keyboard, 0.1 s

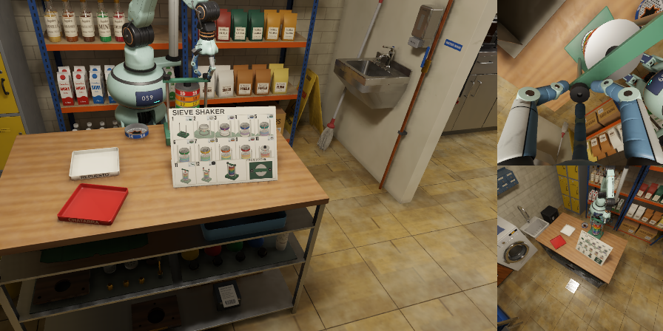R -137 567 1482, -1 100 1, -57 -1 82, 39, tips 0 -28 147, 24 14 147, -24 14 146. Base. Camera 879, 5 57 82, 100 -8 0

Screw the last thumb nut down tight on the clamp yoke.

> e1 x6 thumb 0 6 0 index -5 -3 0 middle 4 -2 0
